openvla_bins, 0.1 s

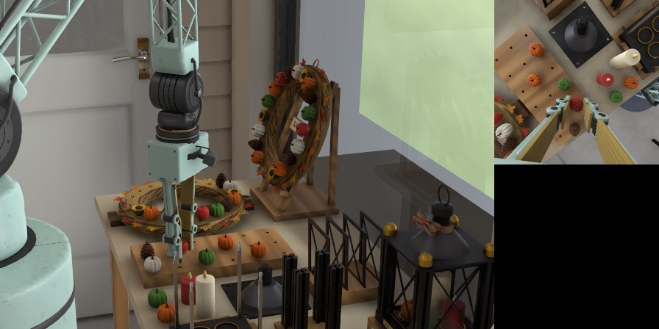R -144 168 1774, -1 94 34, -48 30 -83, 31. Base. Camera 858, 1 -94 -35

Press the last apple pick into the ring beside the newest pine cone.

129 113 134 128 128 128 1 128 128 128
